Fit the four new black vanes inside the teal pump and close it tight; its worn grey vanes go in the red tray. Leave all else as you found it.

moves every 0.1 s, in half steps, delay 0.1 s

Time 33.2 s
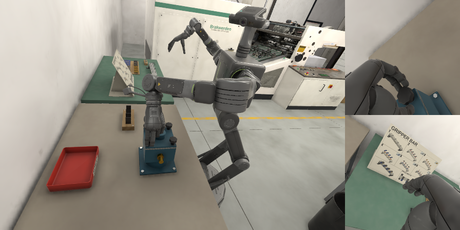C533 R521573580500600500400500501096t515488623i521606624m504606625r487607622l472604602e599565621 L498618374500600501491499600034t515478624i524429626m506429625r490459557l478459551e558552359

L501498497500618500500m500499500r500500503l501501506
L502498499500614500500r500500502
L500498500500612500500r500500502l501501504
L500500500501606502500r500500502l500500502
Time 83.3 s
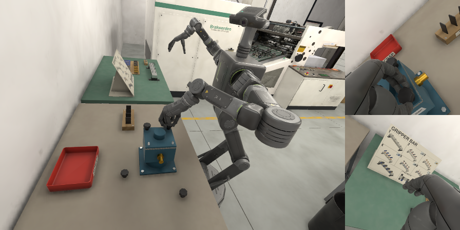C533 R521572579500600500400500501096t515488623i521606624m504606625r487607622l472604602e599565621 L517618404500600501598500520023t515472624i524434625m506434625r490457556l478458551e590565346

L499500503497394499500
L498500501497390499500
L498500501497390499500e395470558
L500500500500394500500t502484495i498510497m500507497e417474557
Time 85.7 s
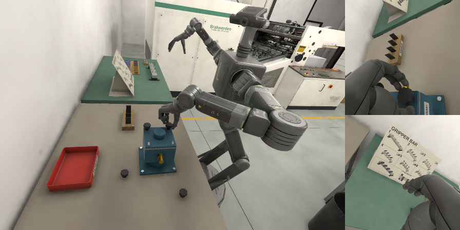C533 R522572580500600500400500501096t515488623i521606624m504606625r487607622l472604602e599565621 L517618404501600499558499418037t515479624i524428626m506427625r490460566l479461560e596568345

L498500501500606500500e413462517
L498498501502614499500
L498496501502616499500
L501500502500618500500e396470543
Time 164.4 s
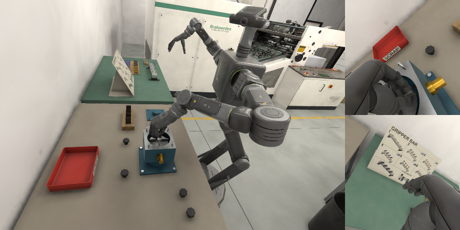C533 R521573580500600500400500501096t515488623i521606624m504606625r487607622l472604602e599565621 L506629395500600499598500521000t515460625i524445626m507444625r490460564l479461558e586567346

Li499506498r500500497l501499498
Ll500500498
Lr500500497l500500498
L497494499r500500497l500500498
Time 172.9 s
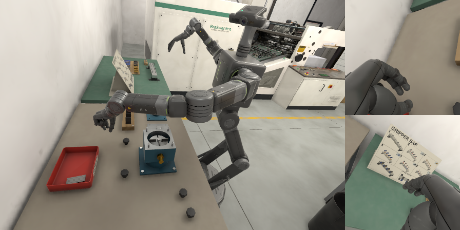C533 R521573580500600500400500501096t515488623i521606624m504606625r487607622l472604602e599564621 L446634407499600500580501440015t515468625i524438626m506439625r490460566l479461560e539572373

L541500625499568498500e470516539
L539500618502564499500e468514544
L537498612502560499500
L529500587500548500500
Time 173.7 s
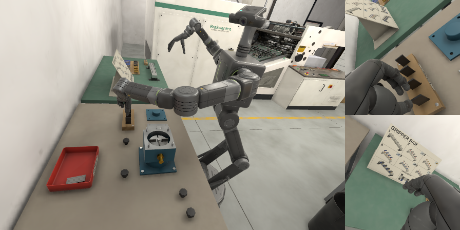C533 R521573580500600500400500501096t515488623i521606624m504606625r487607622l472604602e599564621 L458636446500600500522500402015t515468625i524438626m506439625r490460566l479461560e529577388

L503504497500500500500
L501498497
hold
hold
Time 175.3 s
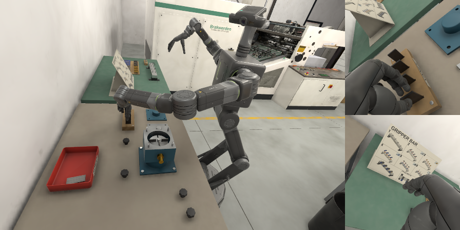C533 R521573580500600500400500501096t515488623i521606624m504606625r487607622l472604602e599564621 L458644446500600500522500402008t515465625i524442626m506442626r490460566l479461560e529582390

Lt500494500i500507500m500505500
Lt500495499m500505499
Lt500494498i499504498m500502499
L503500497t501488495i498505497m500503497r500500498l500500498
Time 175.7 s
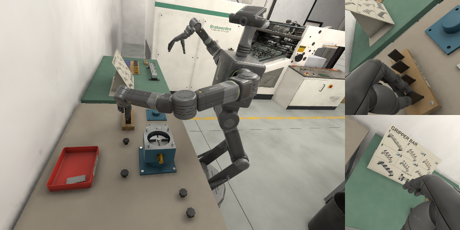C533 R521573580500600500400500501096t515488623i521606624m504606625r487607622l472604602e599564621 L458644446500600500522500402001t515462626i524447627m506446626r490460566l479461560e529582390

Lt501482493i498507496m499505496r500500497
Lm499506497r500500497l501500497
Lt502485495i498509497r500500497
L502494499r500500497l501499497
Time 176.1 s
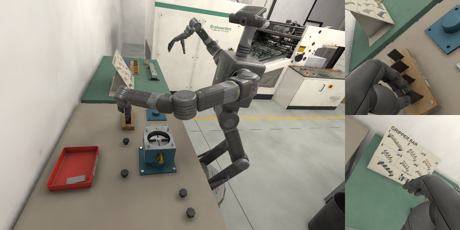C533 R521573580500600500400500501096t515488623i521606624m504606625r487607622l472604602e599564621 L458645446500600500522500402000t515460624i524446626m506445625r490460563l479461557e529582390

L502490499r500500497
L501480497
L501468497r500500497l500500498e500478494
L501460497
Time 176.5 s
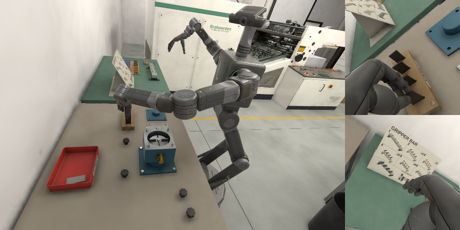C533 R521573580500600500400500501096t515488623i521606624m504606625r487607622l472604602e599564621 L458642446500600500522500402000t515460625i524446626m506445625r490460560l479460554e529581389

L501458497
L501466497t502485494r499499498l500499498
L502474499
L504484499
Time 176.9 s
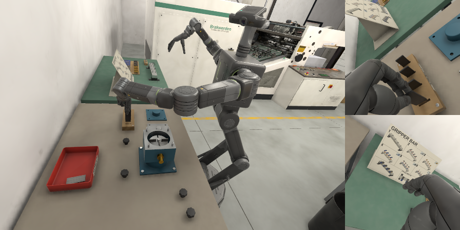C533 R521573580500600500400500501096t515488623i521606624m504606625r487607622l472604602e599564621 L458634446500600500522500402000t515460625i524446626m506445625r490460557l479460552e529577388

Lr500498499l500499499
L501498497
hold
hold
hold
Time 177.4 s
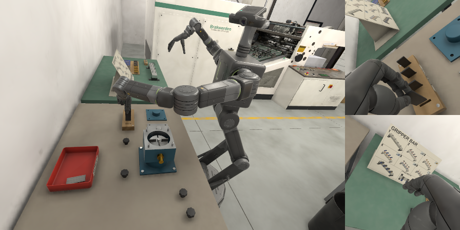C533 R521573580500600500400500501096t515488623i521606624m504606625r487607622l472604602e599564621 L458633446500600500522500402000t515460624i524446626m506445625r490458556l478458551e529576388

hold
L503498497
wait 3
L511486488500490500500
L525470473500478500500
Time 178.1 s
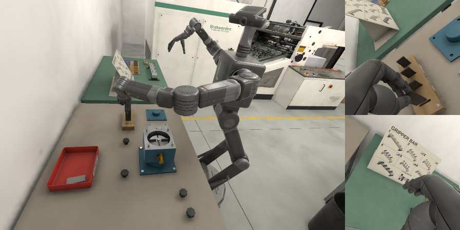C533 R521573580500600500400500501096t515488623i521606624m504606625r487607622l472604602e599564621 L459633446500600500522500403000t515460624i524446626m506445625r490458556l478458551e529576388

L545444450500460500500
Re501500502 L566422431500442500500e580434395
L579406419500428500500
L586400414502422499500
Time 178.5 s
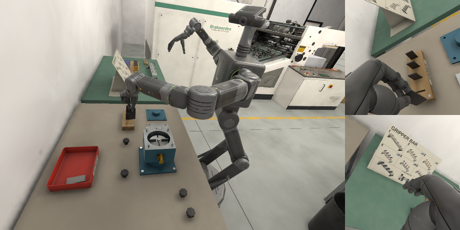C533 R521573580500600500400500501096t515488623i521606624m504606625r487607622l472604602e599564621 L469620434499600499554500416000t515460624i524446626m506445625r490458556l478458551e540567371

L589406411502418499500
L589420411502418499500
L587442410503416501500
L586466408503416501500
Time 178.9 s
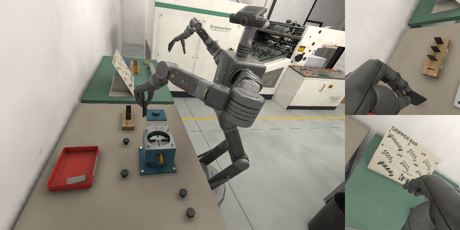C533 R521573580500600500400500501096t515488623i521606624m504606625r487607622l472604602e599564621 L488601415498600501592502462000t515460624i524446626m506445625r490458556l478458551e566558353

L580490414501422504500
L569508426499432503500
L549532449498452501500
L528550470497472499500
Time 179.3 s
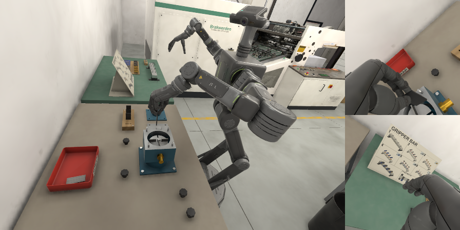C533 R522572580500600500400500501096t515488623i521606624m504606625r487607622l472604602e599564621 L504600398494600500599506515000t515460624i524446626m506445625r490458556l478458551e586563346

L510548486497488499500
L501536496
L498520501499500498500
hold
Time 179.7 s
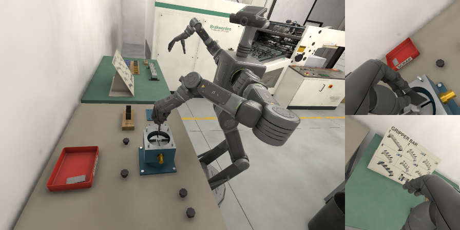C533 R521573580500600500400500501096t515488623i521606624m504606625r487607622l472604602e599564621 L507609396494600499597506523000t515460624i524446626m506445625r490458556l478458551e590565346

hold
Lt502485495i498510496r500499500
hold
hold
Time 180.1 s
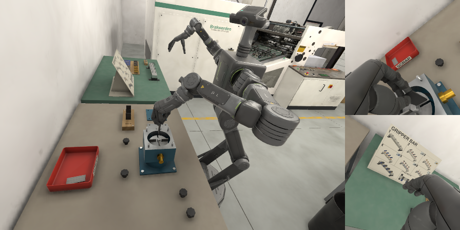C533 R521573580500600500400500501096t515488623i521606624m504606625r487607622l472604602e599564621 L507610396494600499597506523000t515460625i524447626m506445625r490457556l478458551e590565346

L497500499
L496500499
hold
hold
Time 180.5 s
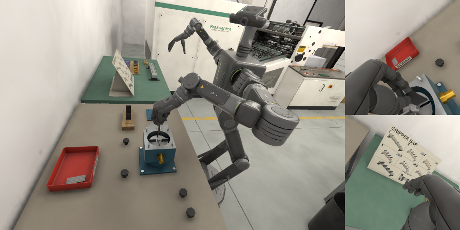C533 R521573580500600500400500501096t515488623i521606624m504606625r487607622l472604602e599564621 L506610395494600499597506523000t515460625i525447626m506445625r490457556l478458551e590565346

L498498501
hold
L497502499500498500500
L498510501497492499500
L498516501496492499500
L496518501497496499500
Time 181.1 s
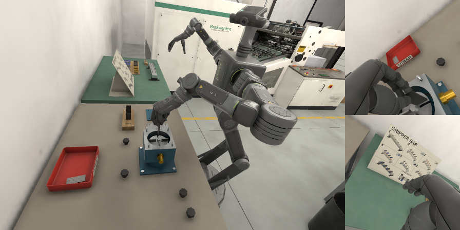C533 R522572580500600500400500501096t515488623i521606624m504606625r487607622l472604602e599564621 L506611396495600497596506526000t515460625i525447626m506445625r490457556l478458551e588565346

L498518501
L500516500
L500514500
L500510500
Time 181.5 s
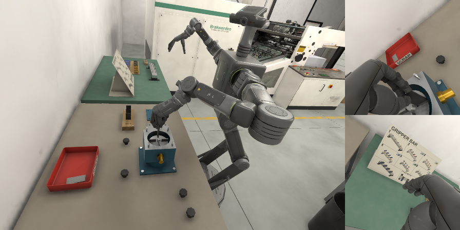C533 R521573580500600500400500501096t515488623i521606624m504606625r487607622l472604602e599564621 L506615396496600497596505527000t515460625i525447626m506445625r490457556l478458551e587565346

L500508500
L500506500
L497504499
hold
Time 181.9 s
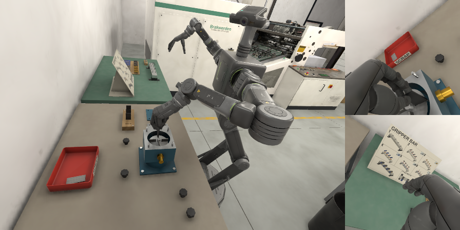C533 R521573580500600500400500501096t515488623i521606624m504606625r487607622l472604602e599564621 L506617396495600497596505527000t515460625i525447626m506445625r490457556l478458551e587566346

Lt503484494
hold
hold
L500510500
L500524500498500501500
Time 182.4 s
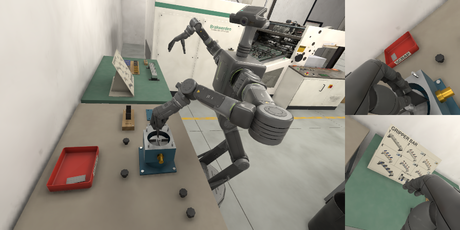C533 R521573580500600500400500501096t515488623i521606624m504606625r487607622l472604602e599564621 L506617396495600497596505527000t515460625i525447626m506445625r490457556l478458551e587566346

L500534500
L499540503497500499500
L498536501e484498503
L498530501497500499500
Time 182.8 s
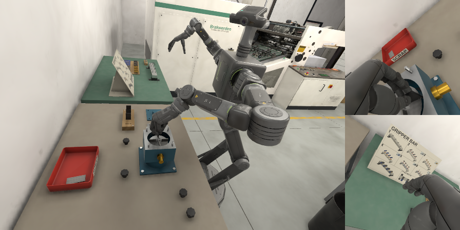C533 R521573580500600500400500501096t515488623i521606624m504606625r487607622l472604602e599564621 L506625396496600495596505527000t515460625i525447626m506445625r490457556l478458551e585567346

L500520500
L500512500498500501500t502488496i497507497m500504498
Lt501496499i499503499m500502499
Lt500501500i500499500m500499500
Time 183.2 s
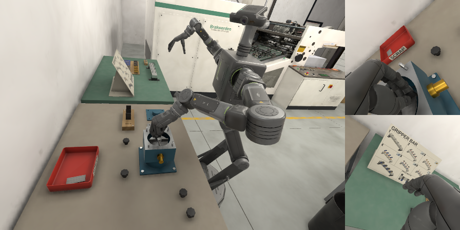C533 R521573580500600500400500501096t515488623i521606624m504606625r487607622l472604602e600564621 L506629396496600494596506527000t515460625i524447626m506445625r490457556l478458551e583566347

L499500498t500501500i501499500m500499500
Lt500501500i500498500m500498500
Lt500502500i500498500m500498500
Lt500506500i500494500m500495500r500501501l500501501
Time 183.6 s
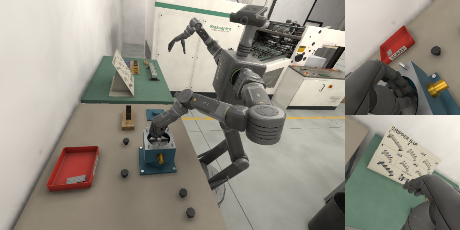C533 R521573580500600500400500501096t515488623i521606624m504606625r487607622l472604602e600564621 L506629396496600493596506527004t515463625i524445626m506443625r490457556l478458551e583566347

Lm500496500r500500503
Li500496500m500498500r500501504l501502505
Lt500502500i499499500r500503504
Lt500501499r500502505l500501503
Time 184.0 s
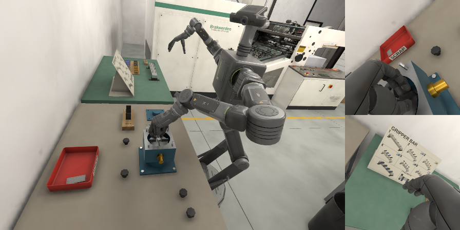C533 R521573580500600500400500501096t515488623i521606624m504606625r487607622l472604602e600564621 L506629396496600493596506527014t515467625i524439626m506439625r490458560l479460554e583566347

Lt500500499r500501505l500500502
Ll500500502
Lt500499500
Lr500500501l500500502
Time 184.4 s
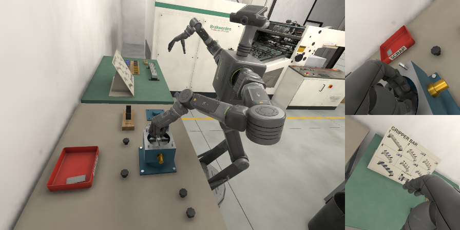C533 R521573580500600500400500501096t515488623i521606624m504606625r487607622l472604602e600564621 L506629396496600493596506527014t515468624i523439626m506439625r490460565l478461557e583566347

L498498501
L498490501r500500501l501500502
L499478498
L502460493503500497500
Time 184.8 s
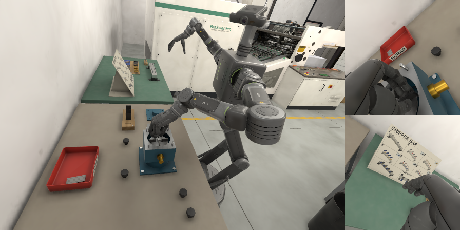C533 R521573580500600500400500501096t515488623i521606624m504606625r487607622l472604602e600564621 L506628396496600493596506527013t515467624i523439626m506439625r490460566l479461559e583566347

L503448484505502496500t500501500
L507456462507506496500
L510470445509508495500
L509486447507506496500e557514495
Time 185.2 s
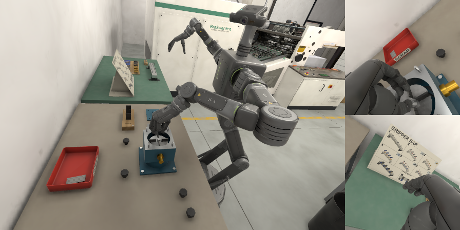C533 R521573580500600500400500501096t515488623i521606624m504606625r487607622l472604602e600564621 L507619390499600498597502524014t515468624i523439626m506439625r490460566l479461560e590566346

L506498460503506497500e537514499
L502510479e521508500
L500514494e506502500
hold
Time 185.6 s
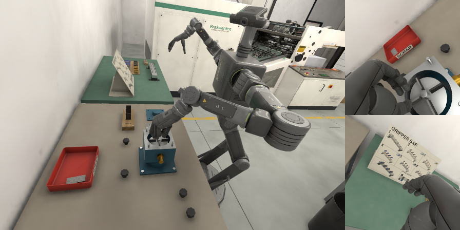C533 R522572579500600500400500501096t515488623i521606624m504606625r487607622l472604602e599565621 L509619383500600500598500521014t515468624i523439626m506439625r490460566l479461560e599568345

L498504501
hold
hold
L500514500
L498528501
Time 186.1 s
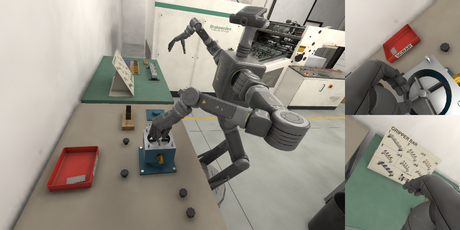C533 R521572580500600500400500501096t515488623i521606624m504606625r487607622l472604602e599565621 L509620383500600500598500521014t515468624i523439626m506439625r490460566l479461560e599568345

L498534501
L498530501499500503500
L500524500
L500514500t500498500i500504500m500503500
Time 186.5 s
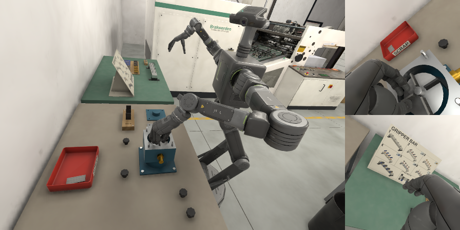C533 R521573580500600500400500501096t515488623i521606624m504606625r487607622l472604602e599565621 L509627383500600500598500521014t515468624i523439626m506439625r490460566l479461560e598568345

L498508501t500496500i500506500m500505500
Lt500496500i500507499m500505500
Lt500496500i500507499m500505500
Lt500496500m500505500
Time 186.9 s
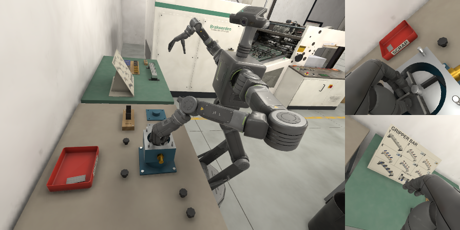C533 R522573580500600500400500501096t515488623i521606624m504606625r487607622l472604602e599565621 L509629383499600499598501521006t515465624i524445626m506444625r490460566l479461560e598568345

L500500500t500496500i500500499m500504500
Lt500498499i499502499m500501499
L500494500t501494498i499504499m500503498r500500498l500500498
L500488500t501492497i499506498m500504497r500500497l500500497
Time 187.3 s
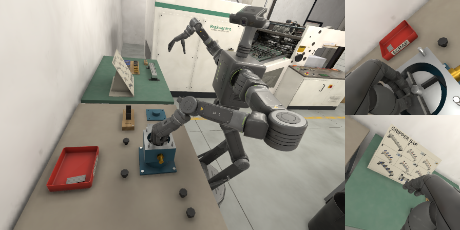C533 R521573580500600500400500501096t515488623i521606624m504606625r487607622l472604602e599565621 L509629383499600499598501521002t515463625i524446625m506446626r490460566l479461560e598568345

L500474500m500505497
L500462500r500500497l501500497
L500450500r500500497
L498442501m499504499r500500497l501499498
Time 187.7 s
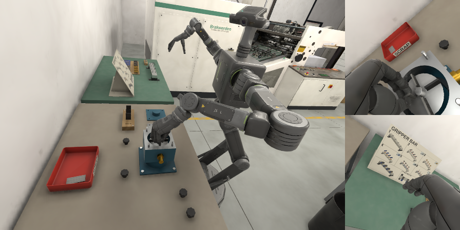C533 R521573579500600500400500501096t515488623i521606624m504606625r487607622l472604602e599565621 L509624383499600499598501521000t515462624i524447625m507447625r490460563l479461556e599568345

L498442501r500500497l500500498
L498448501
L498460501i499505499r500499497l500500498
L498472501
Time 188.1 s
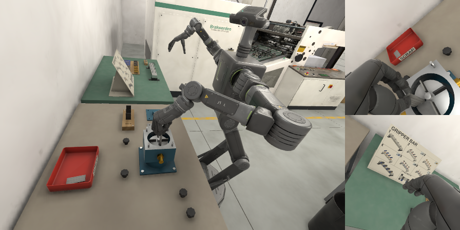C533 R522572580500600500400500501096t515488623i521606624m504606625r487607622l472604602e599565621 L509612383499600499598501521000t515462624i524448625m506447626r491460559l479461554e599568345

hold
L498494501t501492497r499499499l500499499
hold
hold
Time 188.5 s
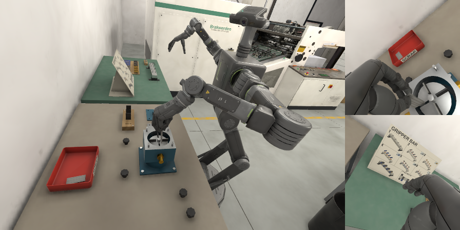C533 R521573580500600500400500501096t515488623i521606624m504606625r487607622l472604602e599565621 L509609383499600499598501521000t515463624i524448626m506447626r490459557l479460552e599567345

L484486495m500504498r500499499l500499499
L461470489502498499500
L427444481500494500500
L397426474500492500500
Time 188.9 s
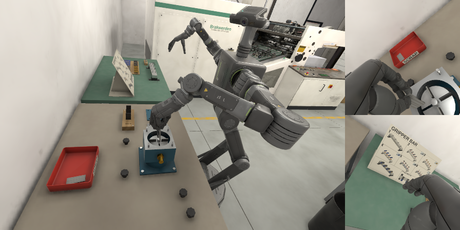C533 R522572580500600500400500501096t515488623i521606624m504606625r487607622l472604602e599565621 L505605382499600500598501522000t515463624i524448626m507447626r490458556l478459551e596566345

L375426468500492500500
L368448466500492500500
L363490463497490503500e397474539
L365538463495490510500
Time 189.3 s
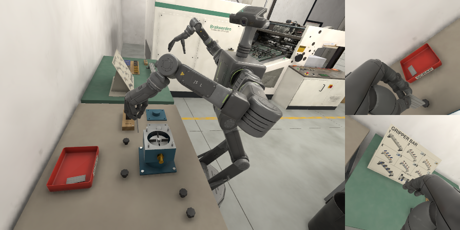C533 R521573580500600500400500501096t515488623i521606624m504606625r487607622l472604602e599565621 L480591376500600501596500527000t515463624i524448626m507447626r490458556l478458551e574561350

L367576462493490519500
L368602462491490526500
L371612463487490531500
L376616466485490534500
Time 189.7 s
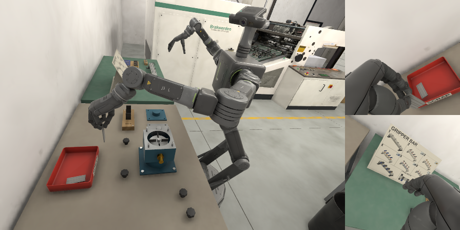C533 R521573580500600500400500501096t515488623i521606624m504606625r487607622l472604602e599565621 L451605368490599497593511534000t515463624i524448626m507447626r490458556l478458551e555563359

L397610472489494531500e429560562
L422598478491496524500e445556564
L456570487492496515500
L484544495496498508500
